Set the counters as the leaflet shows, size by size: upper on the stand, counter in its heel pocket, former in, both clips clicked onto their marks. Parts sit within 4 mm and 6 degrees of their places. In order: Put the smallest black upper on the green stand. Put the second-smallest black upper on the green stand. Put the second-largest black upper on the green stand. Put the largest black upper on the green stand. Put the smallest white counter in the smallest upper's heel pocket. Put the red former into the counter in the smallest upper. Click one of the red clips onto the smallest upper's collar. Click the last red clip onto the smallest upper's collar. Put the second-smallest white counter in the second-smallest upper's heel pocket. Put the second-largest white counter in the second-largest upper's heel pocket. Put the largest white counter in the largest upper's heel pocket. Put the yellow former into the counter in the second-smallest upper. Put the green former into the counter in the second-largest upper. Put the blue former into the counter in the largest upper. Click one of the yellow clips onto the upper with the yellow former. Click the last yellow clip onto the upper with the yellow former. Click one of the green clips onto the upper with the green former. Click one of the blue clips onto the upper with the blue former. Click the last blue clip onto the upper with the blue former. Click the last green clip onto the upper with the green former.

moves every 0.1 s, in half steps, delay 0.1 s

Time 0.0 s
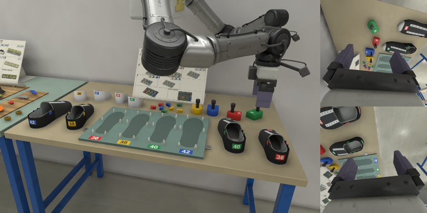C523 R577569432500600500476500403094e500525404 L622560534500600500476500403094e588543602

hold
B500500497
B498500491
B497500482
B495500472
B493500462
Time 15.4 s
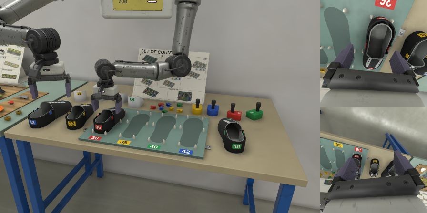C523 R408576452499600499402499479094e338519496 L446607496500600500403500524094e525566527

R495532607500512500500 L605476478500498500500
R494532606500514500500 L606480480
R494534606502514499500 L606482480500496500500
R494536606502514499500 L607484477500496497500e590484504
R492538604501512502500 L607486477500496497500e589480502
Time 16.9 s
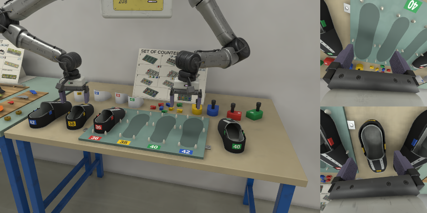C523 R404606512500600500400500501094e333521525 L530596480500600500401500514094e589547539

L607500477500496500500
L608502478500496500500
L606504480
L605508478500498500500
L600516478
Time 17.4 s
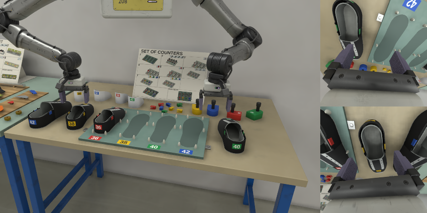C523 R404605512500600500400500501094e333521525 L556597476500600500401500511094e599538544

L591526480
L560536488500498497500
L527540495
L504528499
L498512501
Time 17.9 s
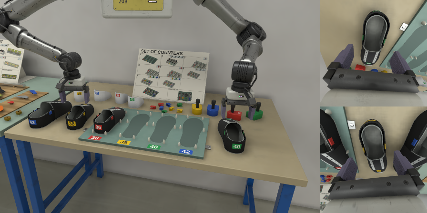C523 R404605512500600500400500501094e333521525 L575605472500600500400500510094e602535545

hold
hold
R497526500
R497554500
R500570503
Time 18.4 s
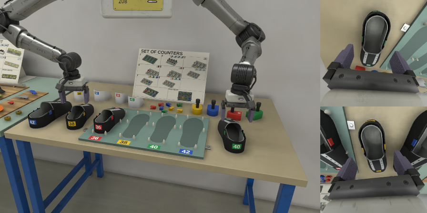C523 R403609511500600500400500501094e334524526 L574605472501600500400501510094e602536545

R501568502
R500554500
R500538500
R500520500
hold
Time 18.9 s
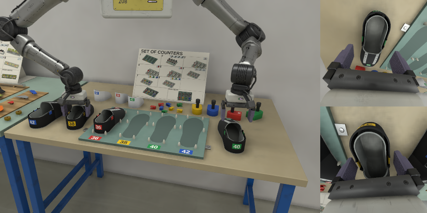C523 R404623512500600500400500501094e339531529 L574605472501600500400501510094e602536545

hold
R499500498500500500460
R499500498500500500460
R500500500500500500460
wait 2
R500500500500500500460
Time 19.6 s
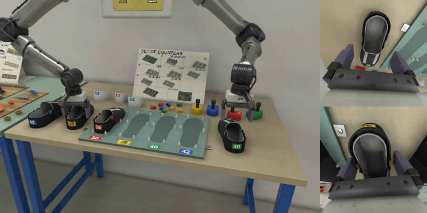C523 R404623512500600500400500501084e339531529 L574605472501600500400501510094e602536545

R500500500500500500460
R500500500500500500460
R500498500500500500490
R500490500500500500490
R500480500500500500490
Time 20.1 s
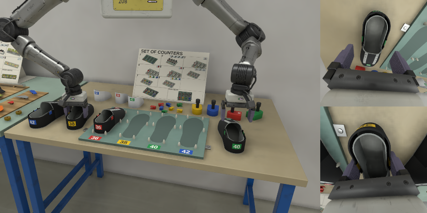C523 R404623512500600500400500501072e338530529 L574605472501600500400501510094e602536545

R497468500
R500462500
R500462500
R500468500
R500480500
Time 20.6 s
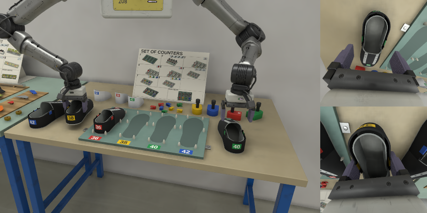C523 R403615512500600500400500501072e335525528 L574605472501600500400501510094e602536545

hold
hold
hold
R521482485503502500500
R542466466
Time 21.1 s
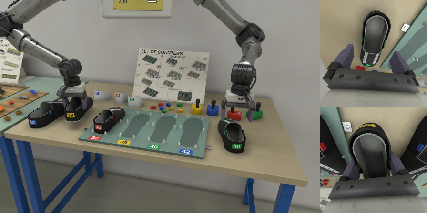C523 R405612511500600500400500501072e335526527 L574605472501600500400501510094e602536545

R562454452500504500500e527540479
R573452450500506500500e537554479
R579452451500506500500
R583454452500508500500
R586458455500510500500
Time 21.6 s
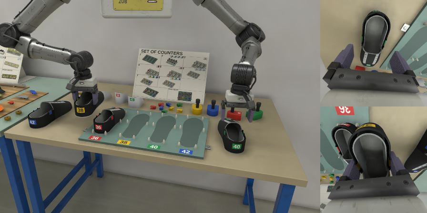C523 R423600499500600500400500506072e347540522 L574605472501600500400501510094e602535545

R590464457500512500500
R594472462500512500500
R596478467500512500500
R600490475500512500500
R601504482500512500500e607552477
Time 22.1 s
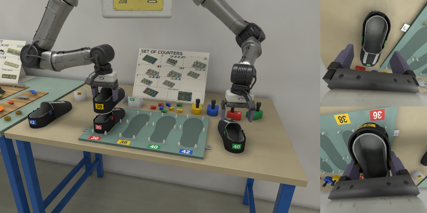C523 R448593490500600500402499517072e373560517 L574605472501600500400501510094e602535545

R598526492502510499500
R588546501500506497500
R569568509499506498500
R549580514500504500500
R525576510 L500500500
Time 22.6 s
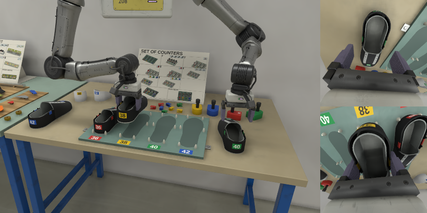C523 R468604490500600500403500524072e391567516 L575605472501600500400501510094e602535545

R508560506
R497534503
hold
hold
R500500500500502500500
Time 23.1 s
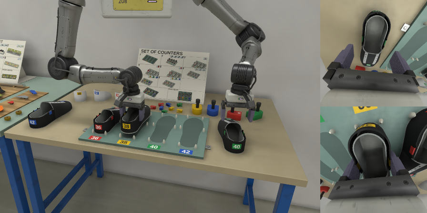C523 R470615491500600501403500524072e393568519 L574605472501600500400501510094e602535545

R500500500
hold
hold
R499504498
R499512498
R500520500
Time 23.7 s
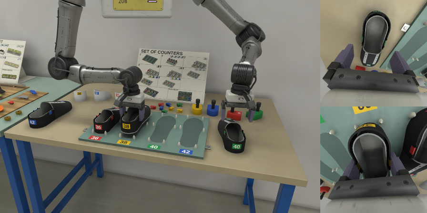C523 R470615491500600500403500525072e393568519 L575605472501600500400501510094e602535545

R500522500
R501522502e499500496
R500518500
R499510498
hold
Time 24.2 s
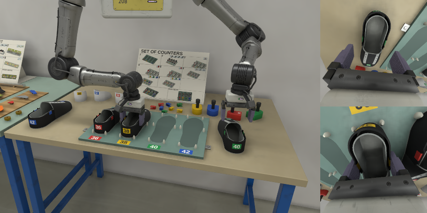C523 R470620491500600500403500525072e394568519 L574605472501600500400501510094e602535545

R498502501500500500500
hold
hold
R500502500500500500522
hold
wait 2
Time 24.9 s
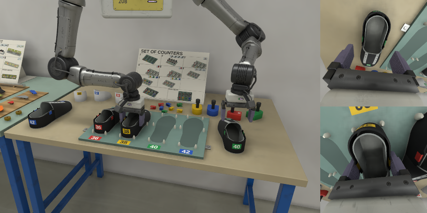C523 R470621491500600500403500525082e393568519 L575605472501600500400501510094e602535545

hold
hold
hold
hold
R500480500 L500526500
R498460501 L499554498e487516490
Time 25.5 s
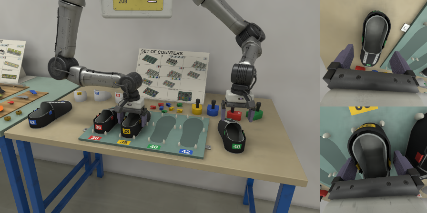C523 R470621491500600500403500525094e393568519 L575605472501600500400501510094e602535545

R493448501 L497572500501500502500e480522489
R484448503 L499568498
R458450510 L502556499
R429456519 L500540500500500500460
R407464524 L498522501500500500460
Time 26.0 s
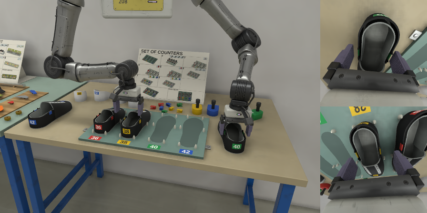C523 R462606493500600500403500524094e385565520 L575622472500600501400500510094e596542542

R400472525e399456518 L498508501500500500460
R400478525e395446516
R399482524e397438518
R400484525e399430518 L498500501499500498460
R399486526e398418514 L498500501499500498460
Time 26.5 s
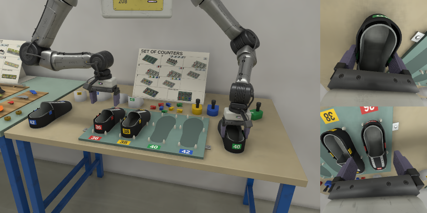C523 R435600499500600500403500525094e358551525 L575623472500600500400500510075e595542542

R399488526 L500500500500500500490
R397488525 L500500500500500500490
R397490525 L500500500500500500490
R399492526 L500498500
R399494526 L500490500
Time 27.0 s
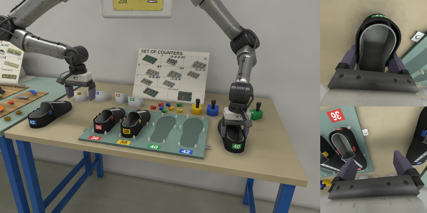C523 R411597505500600500403500525094e338529525 L574623472500600501400500510075e595542542

R399494526 L500480500
R399496524 L502468499
R397498525500498500500 L502460499
R399504526 L500460500
R400508525 L500466500
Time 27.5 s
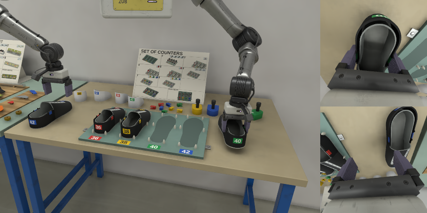C523 R382597512500600499403501524094e325492509 L574615472500600500400500510075e599539544

R405518524 L500480500
R415526521
R445536516
R475540508e498524528
R497528503e498524523
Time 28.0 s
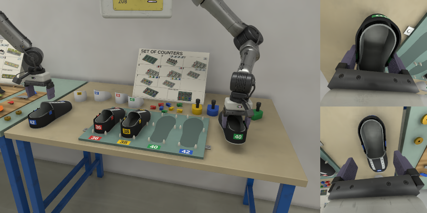C523 R364604516500600500403500524094e325487504 L574613472500600500400500510075e599538544

R502512499
R499500498501500502500
hold
hold
L471494506500502500500
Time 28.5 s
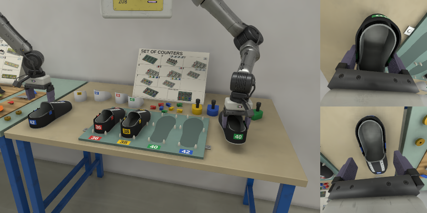C523 R364605516500600500403500524094e325488505 L574613472500600500400500510075e600538544

L438490511
R498500501 L411488516500502500500
L401486517500504500500
L398484519500506500500
L396484521501508502500
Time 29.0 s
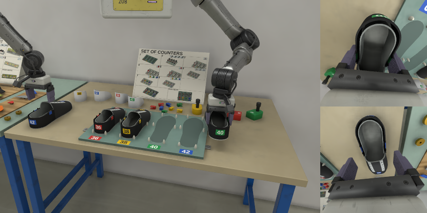C523 R364605516500600500403500524094e325488505 L555610475500600500401500512075e596542544

L395486519503508500500
L395488519502508499500
L395490519500508500500
L396492521501508502500
L398496519501508502500
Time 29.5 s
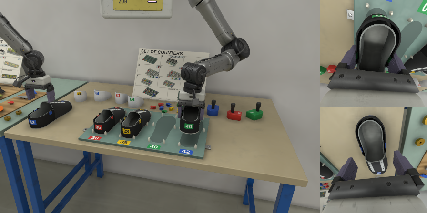C523 R364605516500600500403500524094e325488505 L525607480500600500402500520075e582553538

L397500518500506500500e438530474
L399510518500504500500
L409522517500504500500
L440536512
L473542505
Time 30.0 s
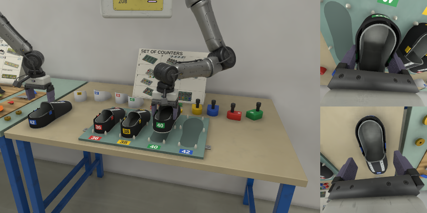C523 R364605516500600500403500524094e325488505 L501611484500600500403500524075e566560534

L496528501
L501510502
hold
hold
hold
L502506499
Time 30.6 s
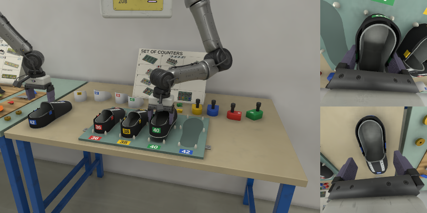C523 R364605516500600500403500524094e325488505 L501615484500600500403500524075e565561534

L502512499501500502500
L502518499
L502522499
L500522500
L500520500
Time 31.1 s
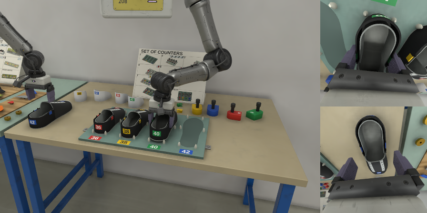C523 R364605516500600500403500524094e325488505 L501619484499600501403499524075e564561535

L500512500
hold
hold
L500502500500500500519
hold
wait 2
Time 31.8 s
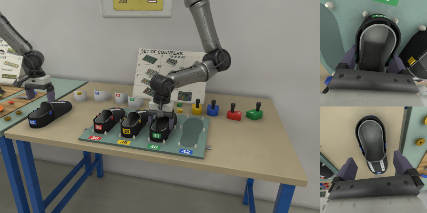C523 R364605516500600500403500524094e325488505 L501620484500600500403500524075e563562535

L500502500
hold
hold
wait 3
R502528499 L500480500
R500554497 L502458499
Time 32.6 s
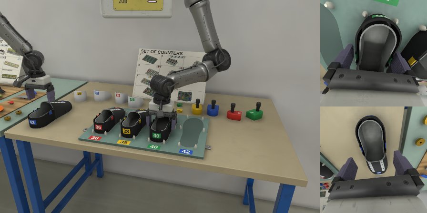C523 R364605516500600500403500524094e325488505 L501621484500600500403500524094e563562535

R503568500 L507446499
R502568499 L517444498
R500556500 L543444495
R500540500500498500460 L573448493
R500520500500498500460 L594456490e579460509
